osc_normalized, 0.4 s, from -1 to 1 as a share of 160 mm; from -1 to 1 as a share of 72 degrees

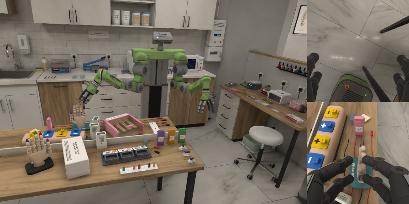R 443 -697 235, 9 -62 -78, -99 -13 -1, 14, tips 19 -15 147, 18 15 147, -18 15 147, -18 -15 146. L 542 282 141, 27 2 -96, 45 -89 10, 126, tips 18 74 147, 18 -74 147, -18 -74 147, -18 74 147. Base. Camera 1951 -538 836, -90 23 -38, 23 97 5

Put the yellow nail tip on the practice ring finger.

[0.319, 0.292, -0.019, 0.005, -0.003, 0.460, 0.77, 0.000, 0.000, 0.000, 0.000, 0.000, 0.000, 0.000, 0.000, 0.000, 0.000, 0.000, 0.000, -0.001, 0.002, 0.000, 0.000, 0.000, 0.000, -1.00, 0.000, 0.000, 0.000, 0.000, 0.000, 0.000, 0.000, 0.000, 0.000, 0.000, 0.000, 0.000, 0.000, 0.000, 0.000]
